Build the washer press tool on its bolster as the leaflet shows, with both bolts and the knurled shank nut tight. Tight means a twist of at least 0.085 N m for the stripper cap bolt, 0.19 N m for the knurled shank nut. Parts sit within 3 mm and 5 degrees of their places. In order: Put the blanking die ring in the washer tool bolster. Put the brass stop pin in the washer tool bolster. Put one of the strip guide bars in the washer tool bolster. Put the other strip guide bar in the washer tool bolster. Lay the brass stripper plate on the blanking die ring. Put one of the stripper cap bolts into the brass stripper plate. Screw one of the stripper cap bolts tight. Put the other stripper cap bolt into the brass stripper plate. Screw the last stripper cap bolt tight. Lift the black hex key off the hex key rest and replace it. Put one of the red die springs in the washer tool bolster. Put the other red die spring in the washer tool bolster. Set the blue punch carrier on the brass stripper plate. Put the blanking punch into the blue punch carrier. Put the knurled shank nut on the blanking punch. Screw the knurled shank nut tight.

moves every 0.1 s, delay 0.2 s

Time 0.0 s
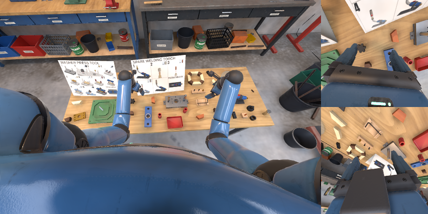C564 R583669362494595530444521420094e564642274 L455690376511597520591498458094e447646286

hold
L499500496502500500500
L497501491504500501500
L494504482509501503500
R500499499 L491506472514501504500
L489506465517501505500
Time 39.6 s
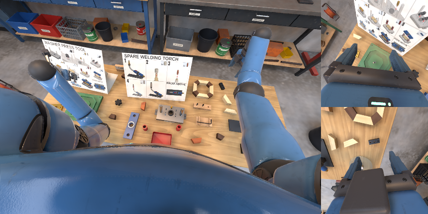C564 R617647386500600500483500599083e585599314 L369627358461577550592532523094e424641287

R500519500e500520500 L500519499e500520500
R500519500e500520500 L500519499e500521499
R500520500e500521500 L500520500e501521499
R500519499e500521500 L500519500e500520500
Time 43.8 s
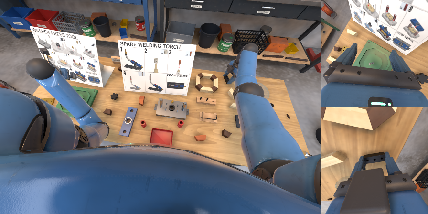C564 R617668386500600500482500598058e585600313 L369625358461577550592532523094e423641288

hold
R500498500 L500499500
R500495500e500497499 L500495500e500496499
R500490500e500491500 L500490499e501491499
R500485500e500485500 L499486499e501486499
R500480499e500482500 L499482499e501482499
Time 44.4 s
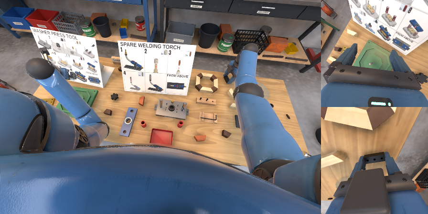C564 R616668386500600500482500598058e585601313 L369625358461577550592532523094e423642288

R500476499e500480499 L500478499e500479500
R500474499e500480499 L500474499e499478502
R500473500e500480500 L500474500e498478503
R500476500e500480500 L500477500e499480501
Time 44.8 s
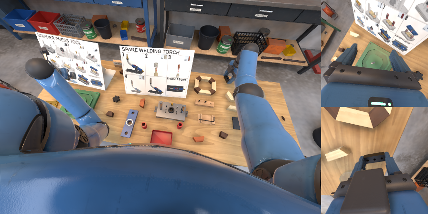C564 R617667386500600500482500598058e585602313 L369625358461577550592532523094e423642288

R500479500e500480500 L500480500e500481500
R500481500e500480500 L500481500e501481499
R500480500e500480500 L500480500e501481499
R500480500e500480500 L500481500e501481499
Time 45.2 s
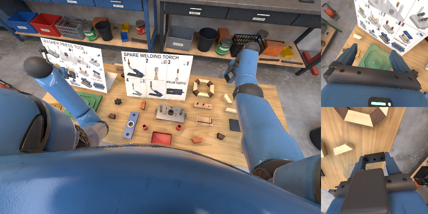C564 R617666386500600500482500598058e585602313 L369623358461577550592532523094e422642289

R500479500e500481500 L499480499e500481499
R500480499e500481500 L499480499e500481499
R500479499e500481500 L500479500e501480500
R500480500e500480500 L500480500e501481499
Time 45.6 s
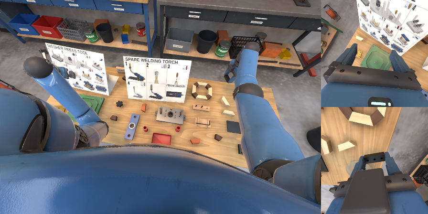C564 R617666387500600500482500598058e585602313 L368623358461577550592532523094e422642289

R500479500e500480500 L500480500e501481499
R500480500e500480500 L500481499e501481498
R500480500e500480500 L500481499e501481499
R499480499e500481500 L500480500e501481499
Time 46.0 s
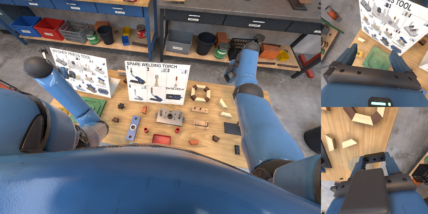C564 R617666386500600500482500598058e585601313 L369624358461577550592532523094e422641289

R499478499e500480500 L500479500e500480500
R500478500e500480500 L500479499e500480500
R500480500e500480500 L499481499e501481499
R500480499e500480500 L499480500e501480499
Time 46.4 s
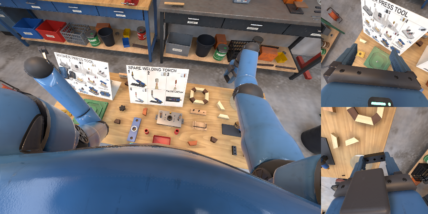C564 R616666386500600500482500598058e585602313 L369624358461577550592532523094e422642289

R500479500e500479500 L500479500e501479500
R500480500e500479500 L500480500e501481499
R500484500e500479500 L500484499e503482496
R500488499e500483500 L500490499e503487496
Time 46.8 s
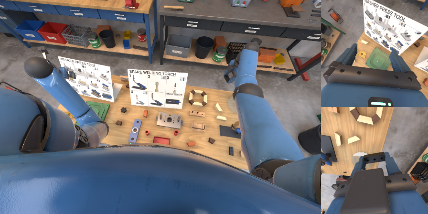C564 R616667386500600500482500598058e585601313 L369624358461577550592532523094e422641289

R500493499e500492500 L500495499e502494498
R500498500
hold
hold
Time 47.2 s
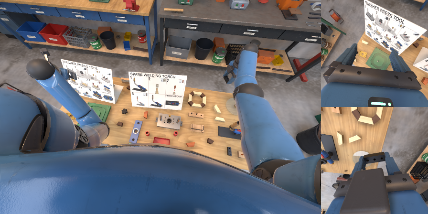C564 R616668386500600500482500598058e585601313 L369626358461577550592532523094e423642288

hold
hold
B499502500
B497508500
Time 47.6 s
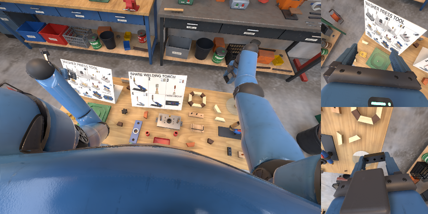C564 R617668386500600500482500598058e585600313 L369625358461577550592532523094e423641288

B495517500
R497497499 B493527499
B490534499
L493502500 B488540499
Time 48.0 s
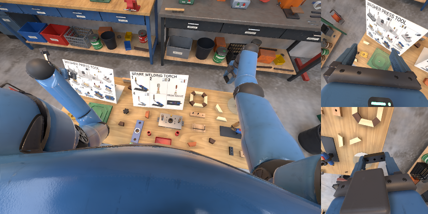C564 R616669386499600500482500598058e583600313 L368625358460577550592533523094e421641288

B487543500
B487546499
B487546499
B487544499
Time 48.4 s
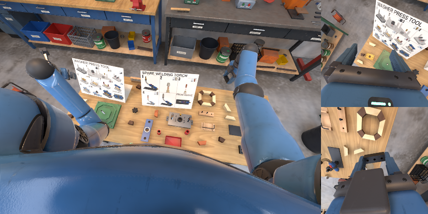C564 R617668386500600500482500598058e588600314 L369626358461577550592532523094e426641289

B488540499
B490535499
B492529500
B494521500
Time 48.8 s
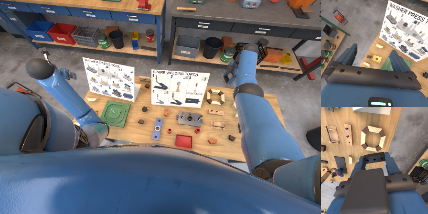C564 R617668386500600500482500598058e586601313 L369626358461577550592532523094e424641288

B496512499
hold
hold
hold
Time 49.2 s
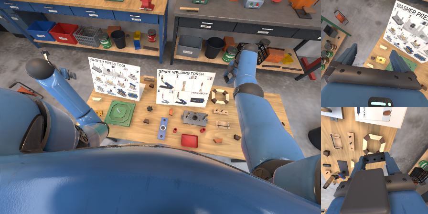C564 R617667386500600500482500598058e587601313 L369626358461577550592532523094e424641288

hold
hold
hold
R494501496502501499500
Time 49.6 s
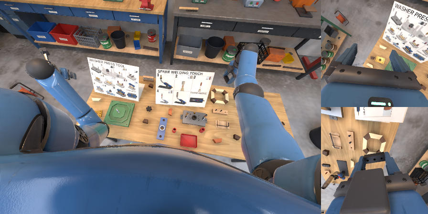C564 R616668386500600500482500598058e584600313 L368625358461577550592532523094e422641288

R491506493505502498500
R487511489508502497500
R483513486510503497500
R478516482512504497500
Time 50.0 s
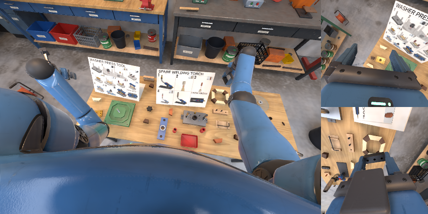C564 R613670384503600507484493599058e581614305 L369625358461577550592532523094e423641288

R472518479515505496500
R467520476518505496500
R465521474519505497500
R465521472517505499500
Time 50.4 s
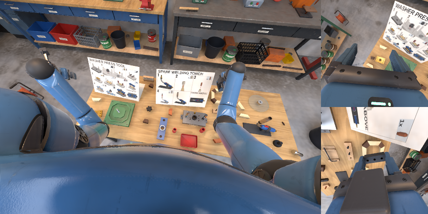C564 R601679375510595529490472595058e569637283 L369625358461577550592532523094e423641288

R464522471510505502500
R464524470502505505500
R464525469494505507500
R462527467486505508500
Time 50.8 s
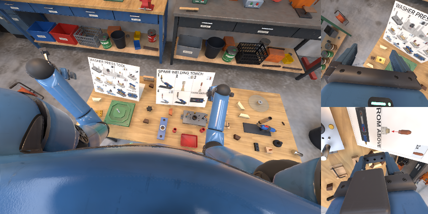C564 R587688364512589543497457590058e560646264 L369625359461577550592532523094e423641289

R462526465482505507500
R463525465481505507500
R466526467481505506500
R471525471483505504500
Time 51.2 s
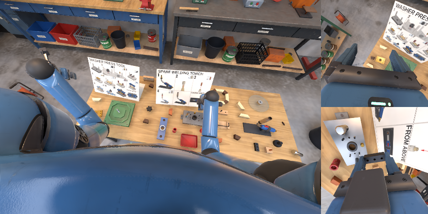C564 R570699349505597524509476597058e556648256 L369625358461577550592532523094e423641288

R479523479488504502500
R487521486492502501500
R494515493
R498508499
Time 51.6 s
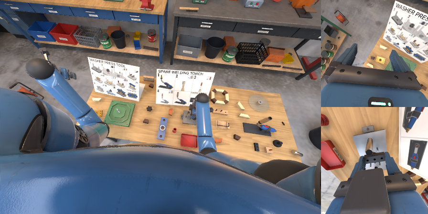C564 R559710338501600502516498599058e554648257 L369625358461577550592532523094e423641288

R499503500
R500500500
hold
hold
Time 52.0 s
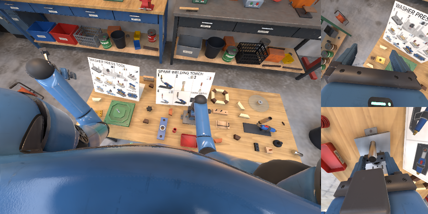C564 R558714337500600500516500599058e554648257 L369625358461577550592532523094e423641288

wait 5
R501499500
R502501500
R502503500
R501503500
R501503500
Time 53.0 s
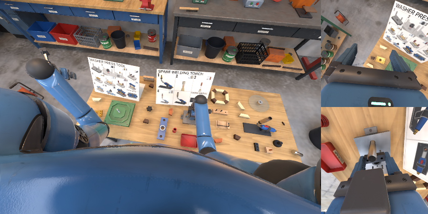C564 R558715337500600500516500599058e554648257 L369625358461577550592532523094e423641288

R500504500
R500504500
R500504500
R500504499
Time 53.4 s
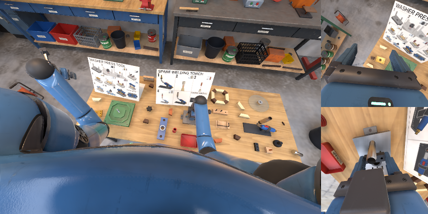C564 R558717337500600500516500599058e554648258 L369625358461577550592532523094e423641288

R500505499
R500505500
R500504500
R500504500
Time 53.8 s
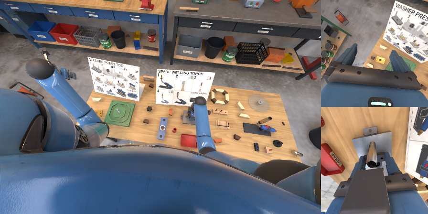C564 R559719337500600500516500599058e554648258 L369625358461577550592532523094e423641288

R500505500
R500505500
R500504500
R500504500
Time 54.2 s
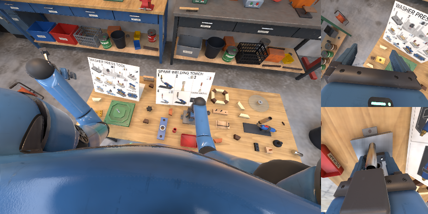C564 R559722337500600500516500599058e554648258 L369625358461577550592532523094e423641288

hold
R500502499
hold
hold
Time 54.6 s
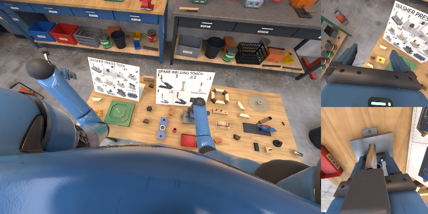C564 R559722337500600500516500599058e554648259 L369625359461577550592532523094e423641289

R500500500
hold
hold
hold
R500499500
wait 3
R500500500500500500514
